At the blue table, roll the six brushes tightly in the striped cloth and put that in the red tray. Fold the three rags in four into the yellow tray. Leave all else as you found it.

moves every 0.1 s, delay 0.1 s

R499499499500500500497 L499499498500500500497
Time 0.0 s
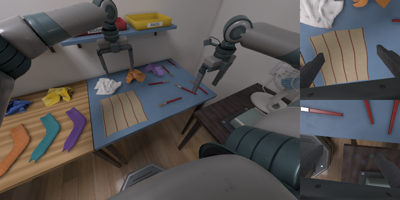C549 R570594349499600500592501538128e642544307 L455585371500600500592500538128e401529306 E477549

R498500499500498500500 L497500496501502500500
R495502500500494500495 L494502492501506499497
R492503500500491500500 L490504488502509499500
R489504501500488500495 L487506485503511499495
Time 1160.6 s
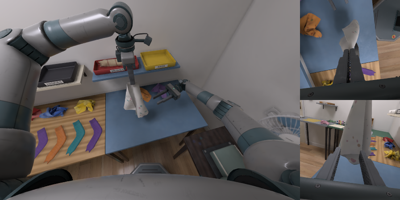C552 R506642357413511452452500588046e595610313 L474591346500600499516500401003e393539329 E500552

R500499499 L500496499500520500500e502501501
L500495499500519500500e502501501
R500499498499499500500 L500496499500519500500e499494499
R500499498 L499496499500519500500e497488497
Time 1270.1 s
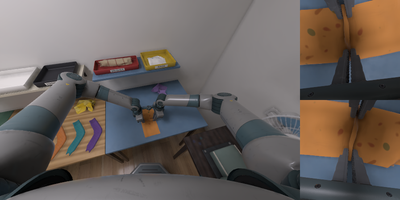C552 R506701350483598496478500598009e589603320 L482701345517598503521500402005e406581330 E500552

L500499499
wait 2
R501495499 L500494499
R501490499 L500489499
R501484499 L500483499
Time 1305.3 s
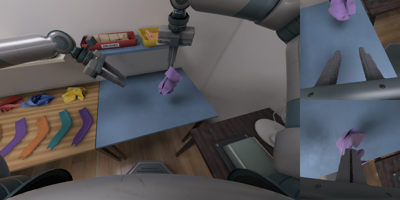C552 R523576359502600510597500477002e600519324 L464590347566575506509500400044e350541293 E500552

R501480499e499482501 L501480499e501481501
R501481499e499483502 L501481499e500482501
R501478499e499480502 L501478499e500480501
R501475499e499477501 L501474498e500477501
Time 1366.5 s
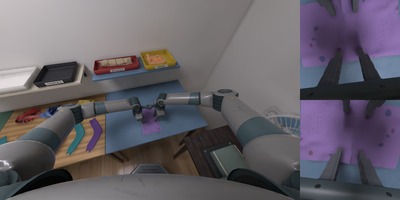C552 R508701352483598497480500598038e589599322 L482701347517599503519500402038e396612311 E500552

R501501496500500500495e499498501 L501499497500500500496
R501501496
R501501496500500500495 L501499497500500500494
R502501496
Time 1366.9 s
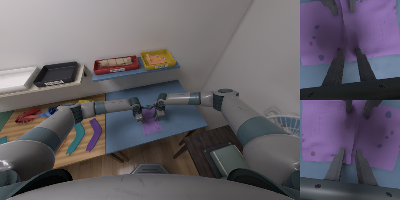C552 R508701352483598497480500598027e589598323 L482701346517599503519500402028e396612311 E500552

R502501496499500500495 L501499497500500500496
hold
R501500496500500500495 L501499497500500500494
hold
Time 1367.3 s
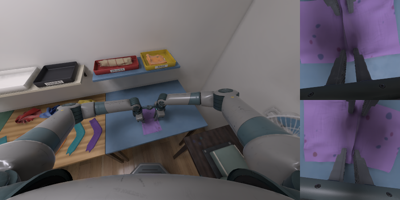C552 R508701351483598496480500598018e590598323 L483701346517599503519500402018e396612311 E500552

R501500496500501500493 L500499497500500500494
R502500497500501500493 L500499498500500500494
R502500497 L500500497
hold
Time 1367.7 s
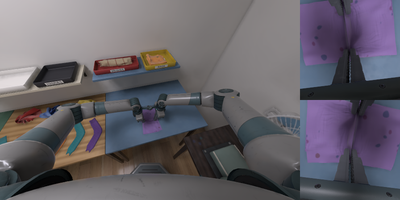C552 R508701350483598497481500598005e590598322 L483701345517599503519500402004e396612311 E500552

hold
R501500498499500499490
hold
hold
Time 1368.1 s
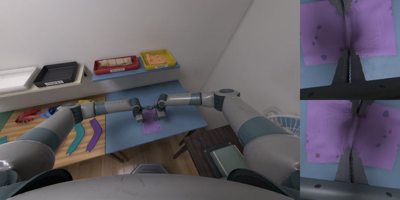C552 R508701350483598497481500598004e590598322 L483701345517599503519500402004e396612311 E500552

R501500499500500500500
L500499499
hold
hold
hold
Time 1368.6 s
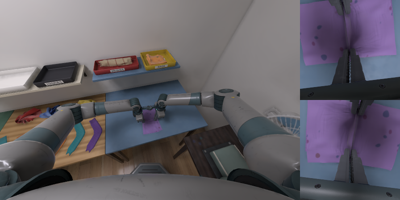C552 R508701350483598496481500598004e590598322 L483701345517599503519500402004e396612311 E500552

R501495499 L500495499
R501490499 L500489499
R501484499 L500483499
R500480499 L500480500
R500476499 L500477500
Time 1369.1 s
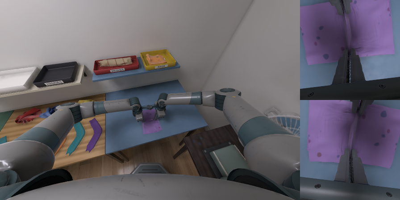C552 R509698350483598496481500598004e591597322 L483698345517598503519500402004e395611311 E500552

R500473500 L500474500
R501470501 L500470500
R501467502 L501467501
R502466502 L501465502
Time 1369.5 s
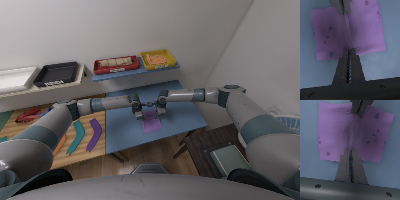C552 R509689350483598496481500598004e594592324 L483689345517598503519500402004e393607313 E500552

R502464502e504478507 L501464502
R502462503500499500500 L501462503500499500500
R502459505 L502460505
R503458506 L503458506
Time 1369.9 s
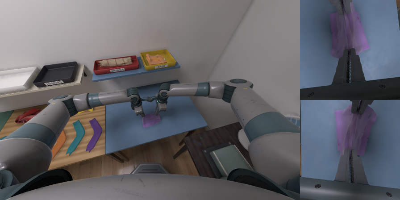C552 R509677351483598496481500598004e596584326 L483676346517598503519500402004e392601316 E500552

R503458506 L503458506
R503463506 L503462506
R502470505 L502470504e503482510
R502482503 L501481502
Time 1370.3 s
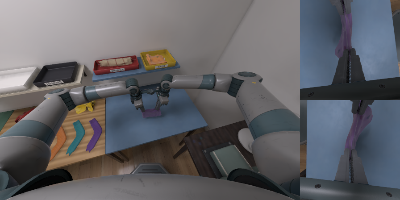C552 R510662354482598497480500598004e599576327 L484662349517598503520500402004e392594320 E500552

R501491501
hold
hold
hold
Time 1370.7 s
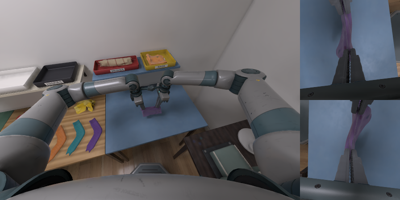C552 R510657355483598496480500598004e599574327 L485657350517598503520500402004e392591321 E500552

hold
hold
hold
hold
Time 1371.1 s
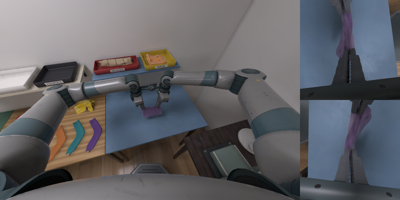C552 R510657355483598496480500598004e599574328 L485657350517598503520500402004e392591321 E500552

hold
hold
hold
hold
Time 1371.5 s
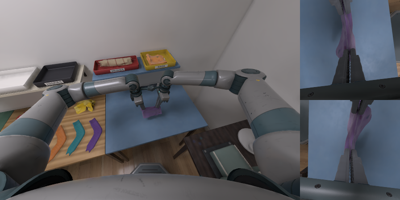C552 R510657355483598496480500598004e599574327 L485657350517598503520500402004e392591321 E500552

hold
hold
hold
hold
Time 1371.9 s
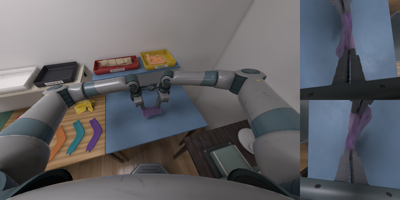C552 R510657355483598496480500598004e599574327 L485657350517598503520500402004e392591321 E500552

hold
L500499499
hold
hold
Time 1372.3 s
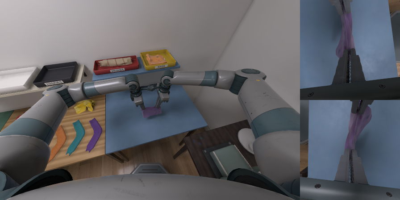C552 R510657355483598496480500598004e599574327 L485657350517598503520500402004e392591321 E500552

R501489503502500500500 L501489502502500501500
R502479507504500500500 L502478506504500501500
R503467511506499501500 L503467510506499501500
R504462512507499501500e507477501 L504462512507499502500
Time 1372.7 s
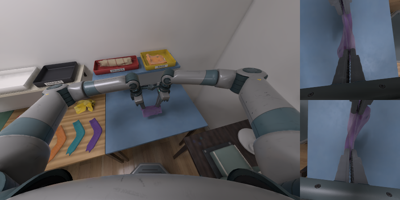C552 R511654356482598498480498598004e600572327 L485654350517598505520502402004e393589322 E500552

R504457513508499502500e509473500 L504458513508499502500
R505454515508500502500 L504454514508500502500
R505452516508500502500 L505452516508500502500
R505452516508499502500 L505452516508499502500
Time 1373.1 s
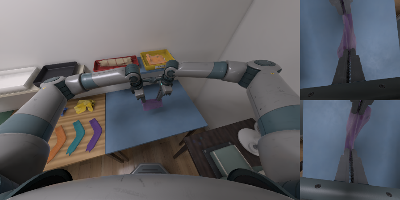C552 R512640361480598508479488597004e604563327 L486640356515598515520511403004e394581326 E500552

R506454517508499501500 L506454516508499502500
R506456516508499501500 L506456515508499502500
R506458515508500501500 L506457515508500502500
R507459515508500502500 L507459514508500502500
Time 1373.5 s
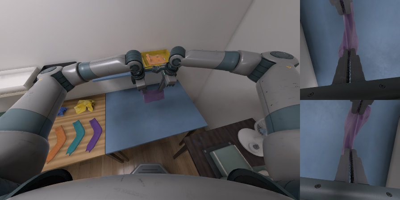C552 R514623367478596517479478595004e607554326 L488623362512596524521522405004e398572330 E500552

R508460515507500502500 L508461514507499502500
R509461515507499502500e507481495 L509462514507499502500
R509462515507499501500 L510462514507499502500e513474507
R509463516507499501500 L510462514507500501500
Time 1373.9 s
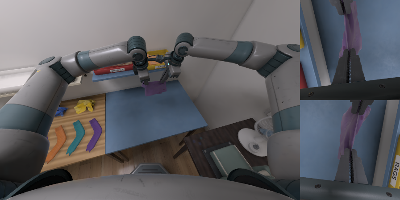C552 R517609373476594525479469593004e611548324 L491609368510594533521531407004e403563333 E500552

R509463516507500502500 L509463515507500501500
R509465517506500502500 L509464516506499501500
R509465518506500502500 L509465518506499502500
R508467520506499501500 L509467520506499502500
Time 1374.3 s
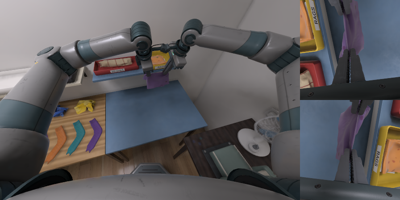C552 R520597379474591533479462590004e614542322 L495596373508591541521538410004e408554335 E500552

R507467524507499501500 L507467523507500501500
R506467528507500501500 L506467527507500501500
R504466533507500501500 L505466532507500501500
R503467537507500501500 L504466537506499501500
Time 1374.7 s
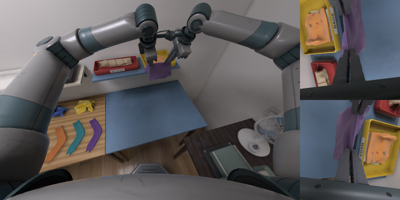C552 R523585388472588539479455587004e614538321 L498585382506588547520545413004e413546336 E500552

R503469541506499502500 L503468540506499501500
R502472542506499502500 L502472542506499501500
R500478542506500501500e481493509 L501478541506500501500
R499483540506500501500 L499483540506500501500e515491501
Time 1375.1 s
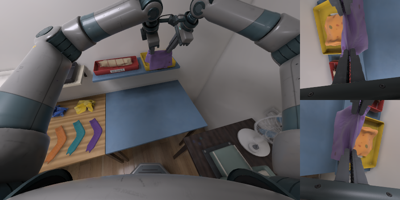C552 R525574403470584545479448583004e611536323 L500574396504585553520551417004e419540337 E500552

R496489538505500501500 L497490537505500501500e513495501
R495494537504500501500 L495494536504500501500e512496501
R494497537504501501500 L494498537504500501500
R494499538504501500500 L494498538504500500500
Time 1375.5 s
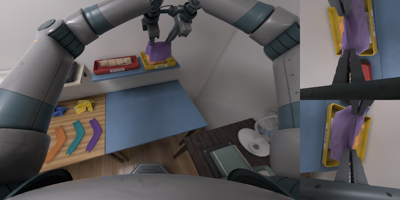C552 R524569417469581549479444580004e604533326 L499568411503582558520556420004e423536337 E500552

R493498537 L494498538504500500500
R493498536503500500500 L493498536503500500500
R493498533503500501500 L493498533503500501500
R494498529503500501500 L494498529
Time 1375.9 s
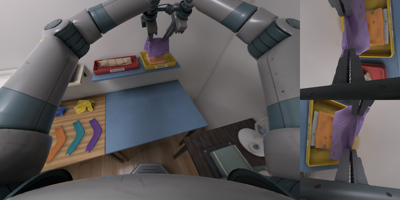C552 R522568432469580552480441578004e593534330 L498568425502580560519559422004e428536337 E500552

R495498524 L496498524503500500500
R497498518502501500500 L497498519
R498498510502501500500 L497499510
R498498503 L498499504
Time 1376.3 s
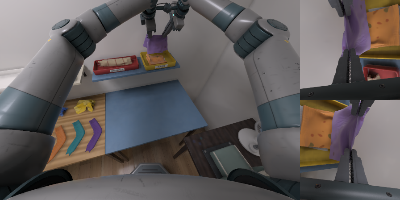C552 R521568442468578553480440577004e584535333 L496568435502578562519561423004e433536337 E500552

hold
hold
hold
hold
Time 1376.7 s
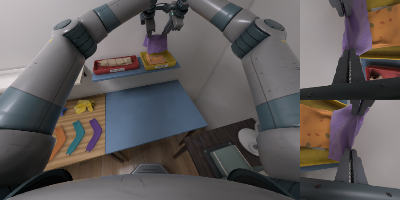C552 R521568443468578554481439577004e583535334 L496568437502578563519561423004e434536337 E500552

L499499498
R498499498
hold
hold
